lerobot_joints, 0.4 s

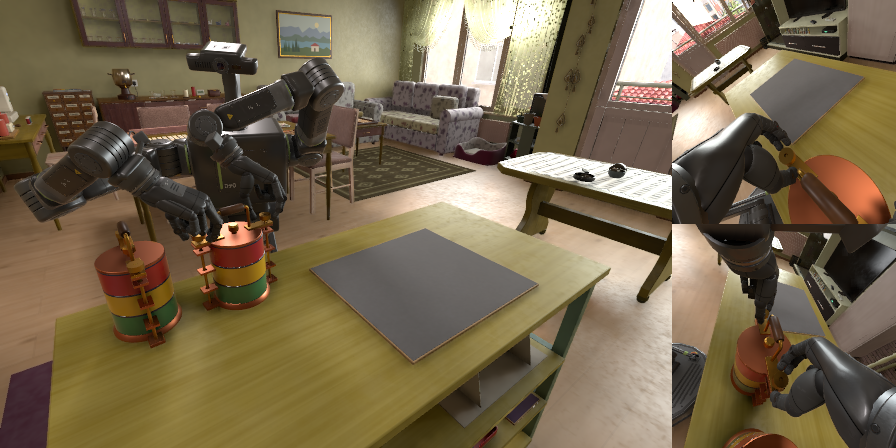R joints 99 39 -62 85 113 -89 -22, 510 -129 185, -20 5 -98, 24 97 0, 33, tips 15 23 124, 24 71 125, 7 71 125, -10 40 66, -21 39 59. L joints 143 -2 -112 91 116 -106 169, 449 16 186, 20 -1 -98, -3 -100 0, 33, tips 15 -22 124, 23 -71 126, 6 -71 125, -10 -40 66, -22 -40 59. Torso joints 169. Base. Camera 1186 -70 508, -85 30 -43, 33 94 1
{"right_j1.pos": 98.9, "right_j2.pos": 39.2, "right_j3.pos": -61.9, "right_j4.pos": 84.6, "right_j5.pos": 113.4, "right_j6.pos": -88.5, "right_j7.pos": -21.9, "right_grip.pos": 35, "right_thumb_x.pos": 14.7, "right_thumb_y.pos": 22.5, "right_thumb_z.pos": 124.4, "right_index_x.pos": 23.5, "right_index_y.pos": 70.5, "right_index_z.pos": 125.4, "right_middle_x.pos": 6.6, "right_middle_y.pos": 70.9, "right_middle_z.pos": 125.2, "right_ring_x.pos": -9.5, "right_ring_y.pos": 40.4, "right_ring_z.pos": 66.1, "right_little_x.pos": -21.1, "right_little_y.pos": 38.8, "right_little_z.pos": 59.3, "left_j1.pos": 143.4, "left_j2.pos": -1.5, "left_j3.pos": -111.9, "left_j4.pos": 91.3, "left_j5.pos": 115.8, "left_j6.pos": -105.8, "left_j7.pos": 169.4, "left_grip.pos": 35, "left_thumb_x.pos": 14.8, "left_thumb_y.pos": -22.5, "left_thumb_z.pos": 124.1, "left_index_x.pos": 23.4, "left_index_y.pos": -70.9, "left_index_z.pos": 125.6, "left_middle_x.pos": 5.9, "left_middle_y.pos": -71.0, "left_middle_z.pos": 125.4, "left_ring_x.pos": -9.7, "left_ring_y.pos": -40.4, "left_ring_z.pos": 65.8, "left_little_x.pos": -21.6, "left_little_y.pos": -39.5, "left_little_z.pos": 59.3, "t1.pos": 168.5, "forward.pos": 0.0, "left.pos": 0.0, "turn_left.pos": 0.0}

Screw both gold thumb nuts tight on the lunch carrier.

{"right_j1.pos": 99.2, "right_j2.pos": 43.1, "right_j3.pos": -62.7, "right_j4.pos": 91.5, "right_j5.pos": 108.6, "right_j6.pos": -82.5, "right_j7.pos": -8.7, "right_grip.pos": 7, "right_thumb_x.pos": 14.8, "right_thumb_y.pos": 30.3, "right_thumb_z.pos": 124.4, "right_index_x.pos": 23.5, "right_index_y.pos": 63.7, "right_index_z.pos": 125.4, "right_middle_x.pos": 6.6, "right_middle_y.pos": 63.6, "right_middle_z.pos": 125.2, "right_ring_x.pos": -9.6, "right_ring_y.pos": 40.5, "right_ring_z.pos": 65.8, "right_little_x.pos": -21.3, "right_little_y.pos": 39.3, "right_little_z.pos": 59.1, "left_j1.pos": 146.4, "left_j2.pos": 0.8, "left_j3.pos": -112.6, "left_j4.pos": 97.8, "left_j5.pos": 111.7, "left_j6.pos": -99.6, "left_j7.pos": 161.3, "left_grip.pos": 7, "left_thumb_x.pos": 14.9, "left_thumb_y.pos": -29.4, "left_thumb_z.pos": 123.8, "left_index_x.pos": 23.4, "left_index_y.pos": -62.9, "left_index_z.pos": 125.6, "left_middle_x.pos": 5.9, "left_middle_y.pos": -61.6, "left_middle_z.pos": 124.8, "left_ring_x.pos": -9.7, "left_ring_y.pos": -40.5, "left_ring_z.pos": 65.6, "left_little_x.pos": -21.4, "left_little_y.pos": -39.5, "left_little_z.pos": 59.3, "t1.pos": 168.7, "forward.pos": 0.0, "left.pos": 0.0, "turn_left.pos": 0.0}
